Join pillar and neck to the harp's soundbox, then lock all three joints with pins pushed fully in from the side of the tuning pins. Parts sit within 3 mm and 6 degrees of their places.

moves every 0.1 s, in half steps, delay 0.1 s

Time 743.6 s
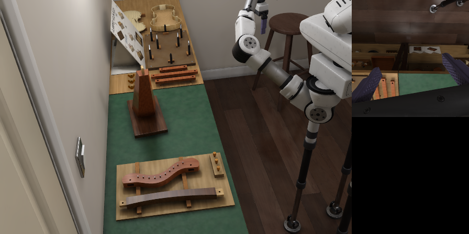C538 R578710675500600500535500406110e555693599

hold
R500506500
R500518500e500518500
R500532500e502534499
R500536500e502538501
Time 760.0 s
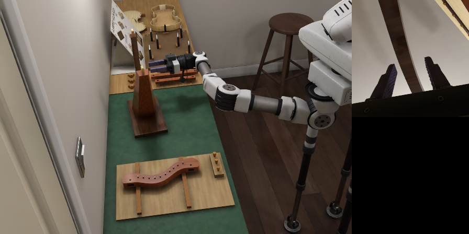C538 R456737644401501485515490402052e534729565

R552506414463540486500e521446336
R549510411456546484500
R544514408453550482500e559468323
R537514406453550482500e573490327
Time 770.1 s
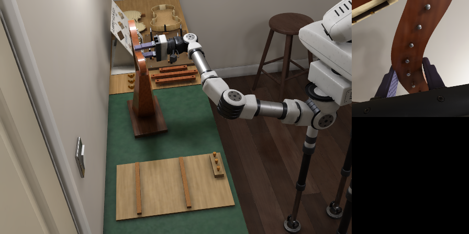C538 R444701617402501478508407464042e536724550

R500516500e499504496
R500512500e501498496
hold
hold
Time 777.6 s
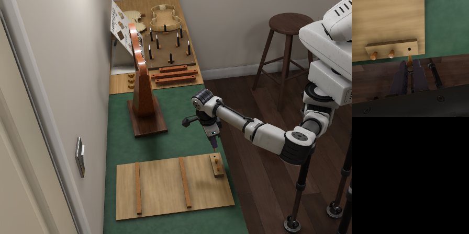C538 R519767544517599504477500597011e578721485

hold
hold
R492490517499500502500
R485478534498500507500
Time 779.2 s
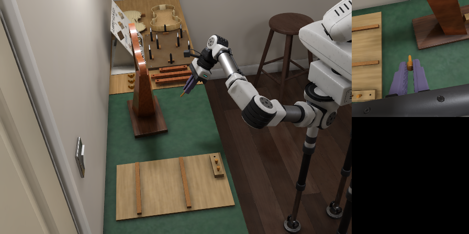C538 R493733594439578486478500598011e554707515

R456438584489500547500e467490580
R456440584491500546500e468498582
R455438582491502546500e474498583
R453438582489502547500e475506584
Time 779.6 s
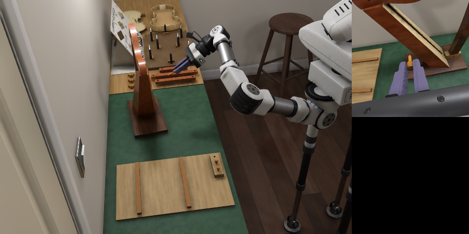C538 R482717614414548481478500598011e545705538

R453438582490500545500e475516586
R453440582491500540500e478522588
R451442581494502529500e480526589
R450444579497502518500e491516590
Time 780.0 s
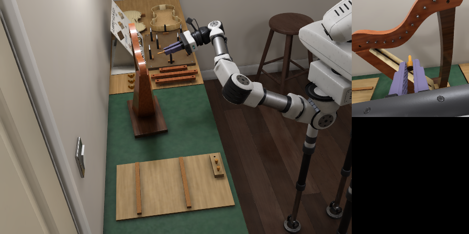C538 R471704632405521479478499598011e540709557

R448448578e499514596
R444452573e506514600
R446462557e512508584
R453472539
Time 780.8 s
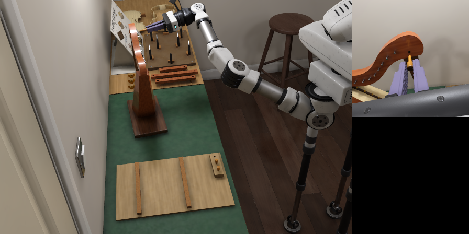C538 R455691650404518479479499598011e543711583

hold
hold
R498500499
hold
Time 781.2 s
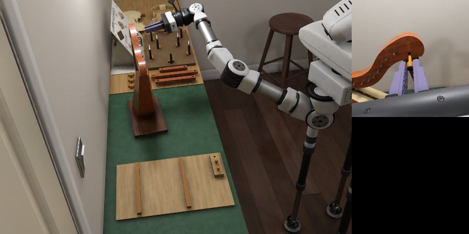C538 R454691649404518479479499598011e543712584

hold
R496502499
R493502498499498502500
R491502498
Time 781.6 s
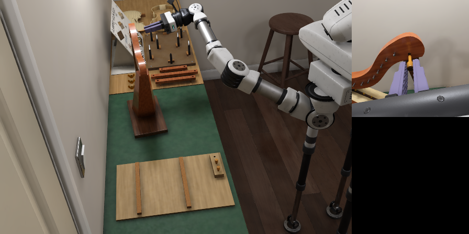C538 R453692649404518479478500598011e543712584

R489502499
R487500498
R486500496
R482500497
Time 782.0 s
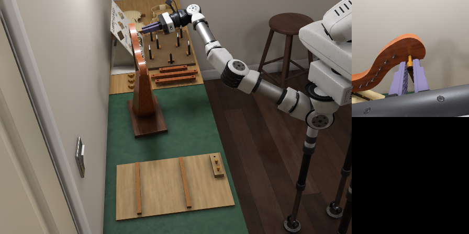C538 R451692649404517478478500598011e543712585

R478500496
R478500496
R479500493
R482500495
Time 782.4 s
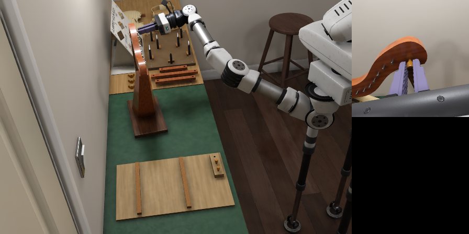C538 R445692648404517478478500598011e543713587

R484500496
R487500498
R489500499
R498500501
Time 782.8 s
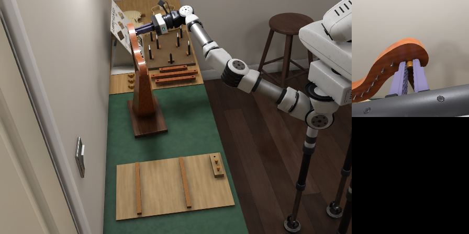C538 R443692647404517478478500598011e543713588

R507500502
R509500502
R507500502
hold
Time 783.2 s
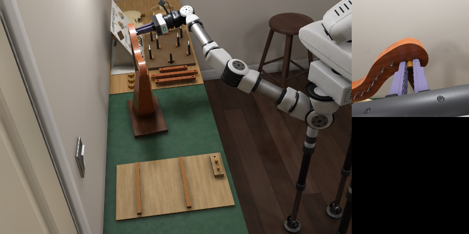C538 R444692647404517478478500598011e543713587

hold
hold
R500500500500500500515
hold
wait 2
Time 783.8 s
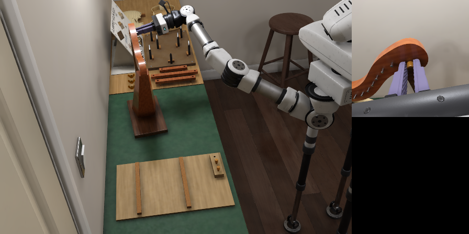C538 R444692647404517478478500598020e543713587

hold
hold
R509500502
R522500504
R531500506
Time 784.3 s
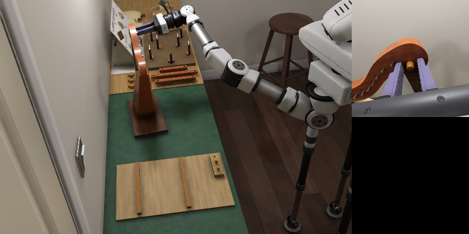C538 R445692648404517478478500598026e543713587

R533500505
R526500505
hold
hold
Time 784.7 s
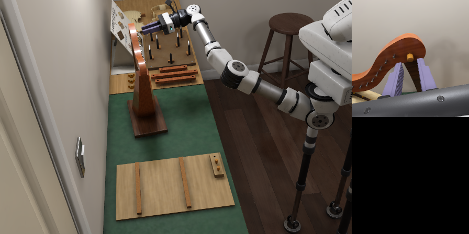C538 R451692649404517479478500598026e543713584

hold
hold
R510510485501500496506
R519524465503500489500
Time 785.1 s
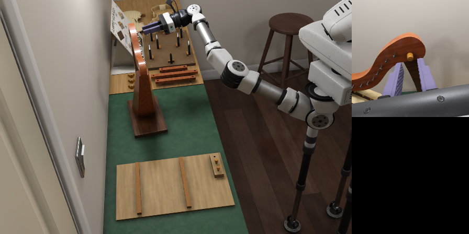C538 R451692649404517478478500598026e543713584

R531538443506500477500e484498430
R541552428508500469500
R548556415508498462500
R550558413509498458500
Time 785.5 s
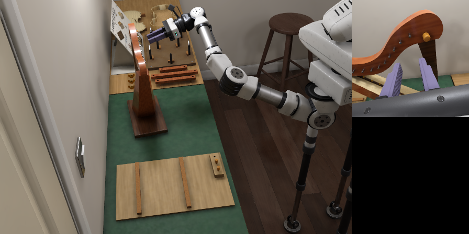C538 R458700638407532480478499598032e539713570

R550558415508500456500
R552556412508500456500e496520422
R552556412510498455500e507502417
R552556412510498455500e519484409
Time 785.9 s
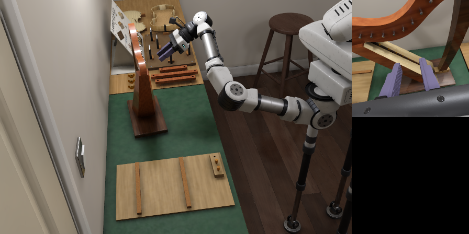C538 R471713617424563483478500598032e538718547

R553554412510500455500e528476404
R556554413510500455500e533480407
R556552413510500455500e534488415
R554552413508500456500e535494421
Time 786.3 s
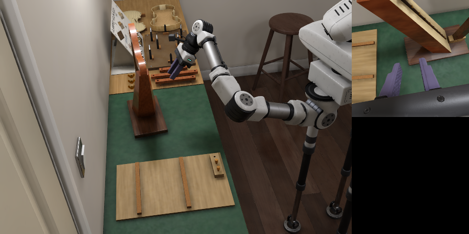C538 R481723600444582488478499598032e543714532

R554552413508498456500e540496422
R556552413510498455500e543498425
R556552413510500455500e542506429
R554550413510500455500e542508436
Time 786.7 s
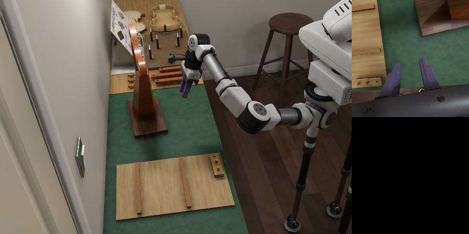C538 R494736579476597495478500597032e553714510

R555550415510500455500e541512440
R555550415509500458500e544510443
R552552414506498465500e550510444
R548554415505498474500e559504443
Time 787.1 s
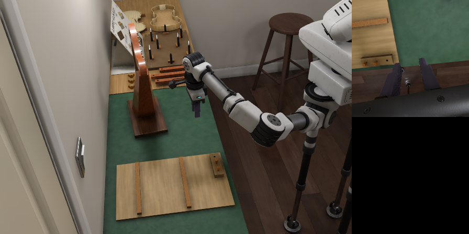C538 R506747561507600501478500598032e564717498

R545556418504500484500e565502444
R543556419e565516444
R540558422e562532447
R534558430499500498500e556532455
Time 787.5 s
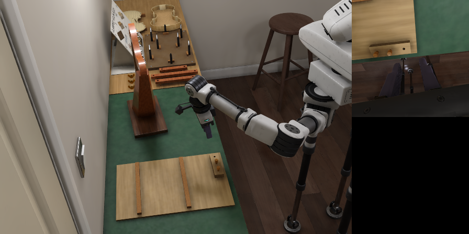C538 R515758545516599503478500597032e574718488

R523550452e542510473
R513536473e530490487
R505528488e515490496
R501520496e506498498
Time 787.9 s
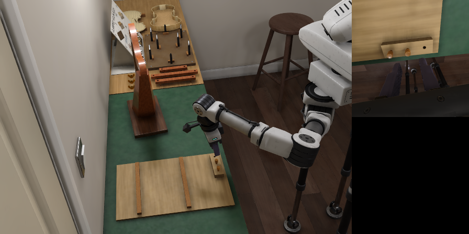C538 R520769534517599503478500597032e584721481

R500512500
hold
R500500500
hold
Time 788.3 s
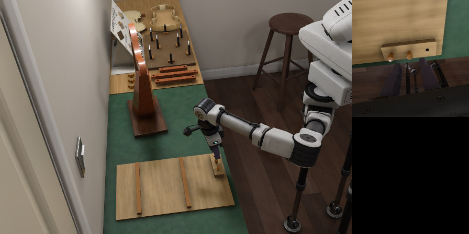C538 R520771534517599503478501597032e584721481

R500502500
R500512500
R499524498
R499530498
R500532500
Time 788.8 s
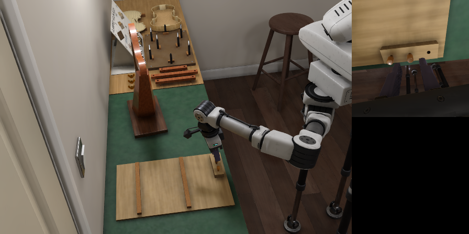C538 R520776534517599503478501597032e584724481

R500528500
R500520500e501504498
R500510500
hold
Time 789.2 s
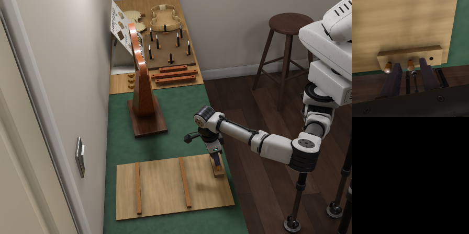C538 R520780534517599503478501597032e584726480

hold
R500500500500500500468
hold
hold
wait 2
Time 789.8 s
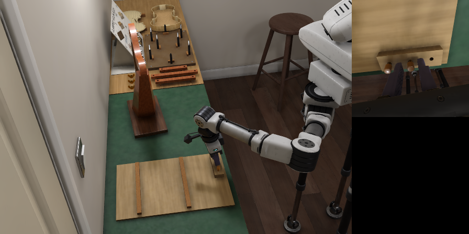C538 R520780534517599503478501597020e584725480

hold
R500498500
R500486500
R500472500
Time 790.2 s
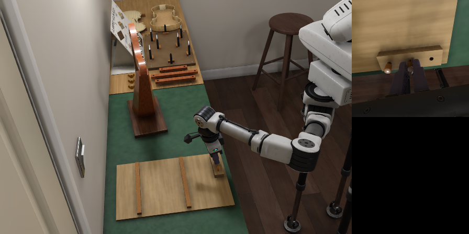C538 R520780534517599503478501597011e584725480

R500458500
R500450500e504476505
R500452500e504472507
R500462500e504478505
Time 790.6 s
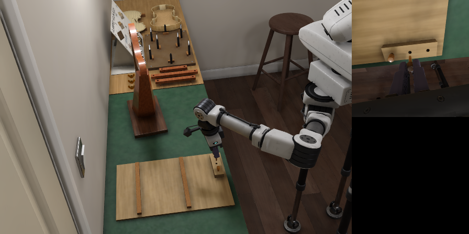C538 R520769534516599503478501597011e585720481

R500478500
hold
hold
hold
R491488513500500506500
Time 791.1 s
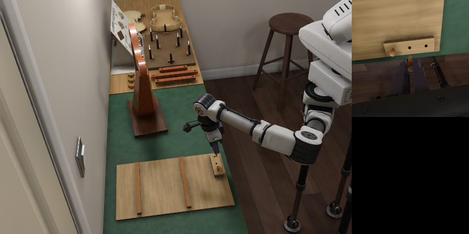C538 R521767534517599503478501597011e585719482

R479472529498500515500
R465454545492500529500e490468517
R453442560489500543500e490458524
R447434568490500551500e479476523
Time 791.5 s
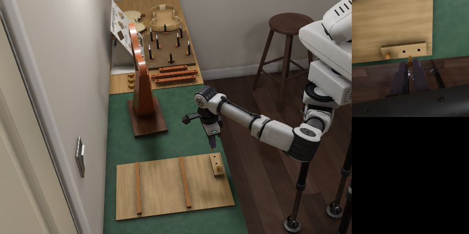C538 R515759541501600499478501597011e582713485

R445430570488500553500e471486523
R443430571488500553500e460494528
R443430571488500553500e451500533
R443428569488500553500e452496537
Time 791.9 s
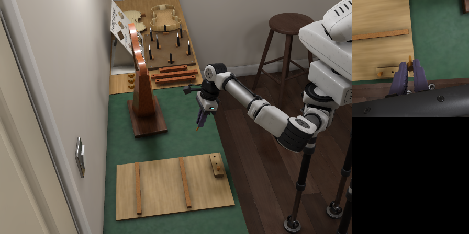C538 R503744556462592491477501597011e574711492

R443428569488500553500e450492544
R443426571488500553500e451490547
R441426569487500554500e449492552
R440428567487500554500e452492556
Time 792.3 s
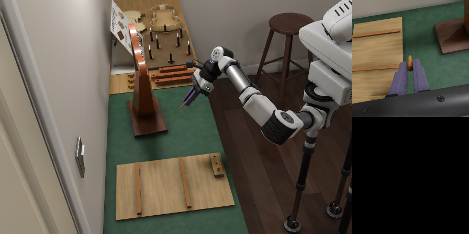C538 R492730569434573484476500597011e566710499

R440428567489500555500e453498560
R438426566489500555500e451506562
R435430563488500551500e448516563
R440444551489500541500e459512553
